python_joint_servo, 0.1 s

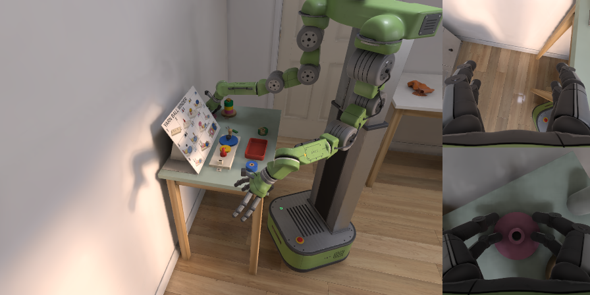R joints 37 -7 60 29 3 -60 130, 508 -568 17, 31 -44 -84, -82 -57 0, 48, tips 19 -33 133, 18 31 132, -18 31 132, -18 -31 132. L joints 22 -22 65 60 51 -90 74, 578 288 124, 56 -21 -80, -34 -94 0, 126, tips 18 74 147, 18 -74 147, -18 -74 147, -18 74 147. Torso joints 739. Base. Camera 811 953 902, -20 -78 -60, -96 27 -3
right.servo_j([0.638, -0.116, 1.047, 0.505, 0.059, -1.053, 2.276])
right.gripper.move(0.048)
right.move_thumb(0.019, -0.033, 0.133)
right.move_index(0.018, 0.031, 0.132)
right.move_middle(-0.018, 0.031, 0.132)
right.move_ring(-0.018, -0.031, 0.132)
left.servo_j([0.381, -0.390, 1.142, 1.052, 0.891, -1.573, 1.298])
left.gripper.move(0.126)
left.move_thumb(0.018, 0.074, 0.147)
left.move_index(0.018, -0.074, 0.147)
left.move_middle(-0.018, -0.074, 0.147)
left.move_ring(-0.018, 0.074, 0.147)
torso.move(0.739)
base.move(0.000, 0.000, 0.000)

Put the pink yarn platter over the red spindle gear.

right.servo_j([0.639, -0.108, 1.033, 0.500, 0.053, -1.039, 2.273])
right.gripper.move(0.034)
right.move_thumb(0.019, -0.029, 0.130)
right.move_index(0.018, 0.021, 0.130)
right.move_middle(-0.018, 0.021, 0.130)
right.move_ring(-0.018, -0.021, 0.130)
left.move_middle(-0.018, -0.073, 0.147)
